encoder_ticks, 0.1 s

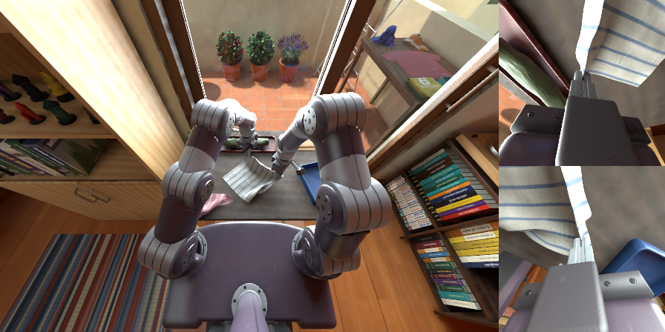R joints -8 20 33 103 1 24 -44, 401 -140 80, -1 0 -100, 78 -63 -1, 2. L joints -21 57 -4 84 0 42 -108, 523 9 80, 1 -1 -100, -78 63 -2, 3. Torso joints 698. Base. Head 0 57. Camera 13 -1 760, 54 0 -84, 0 -100 0
1956,2278,2423,3219,2056,2323,1553,2,1806,2692,2005,2999,2049,2531,822,3,698,0,0,2048,2048,2701

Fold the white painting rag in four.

1967,2267,2403,3212,2054,2362,1472,3,1814,2652,2008,3035,2050,2536,882,3,698,0,0,2048,2047,2701
